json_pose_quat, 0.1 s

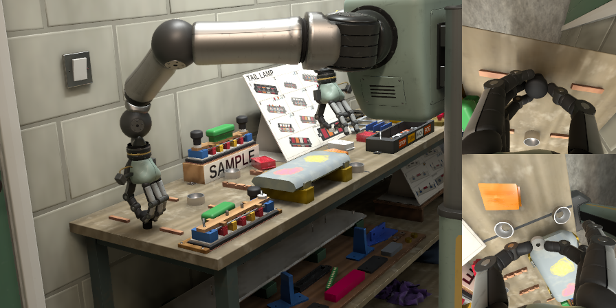R 444 -354 122, -15 5 -99, -95 27 15, 16, tips 0 -19 129, 23 77 145, 0 15 130, -23 77 145. L 602 333 38, 0 -1 -100, 100 9 0, 31, tips 0 21 143, 23 -16 145, 0 -28 147, -23 -16 144. Base. Camera -564 1457 585, 60 -76 -25, -80 -60 -6
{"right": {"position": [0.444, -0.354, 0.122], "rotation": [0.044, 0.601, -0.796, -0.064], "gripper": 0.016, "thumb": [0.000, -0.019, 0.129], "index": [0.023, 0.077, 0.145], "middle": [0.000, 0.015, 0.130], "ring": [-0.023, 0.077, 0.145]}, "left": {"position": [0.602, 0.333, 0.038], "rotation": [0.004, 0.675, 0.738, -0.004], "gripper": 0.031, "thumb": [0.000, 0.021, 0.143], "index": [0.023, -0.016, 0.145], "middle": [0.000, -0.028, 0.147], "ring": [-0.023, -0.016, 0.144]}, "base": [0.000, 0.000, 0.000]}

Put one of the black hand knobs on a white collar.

{"right": {"gripper": 0.001, "thumb": [0.000, -0.015, 0.127], "index": [0.023, 0.077, 0.146], "middle": [0.000, 0.007, 0.125], "ring": [-0.023, 0.078, 0.145]}, "left": {"position": [0.601, 0.333, 0.042], "gripper": 0.016, "thumb": [0.000, 0.009, 0.140], "index": [0.023, -0.013, 0.144], "middle": [0.000, -0.009, 0.142], "ring": [-0.023, -0.012, 0.144]}}
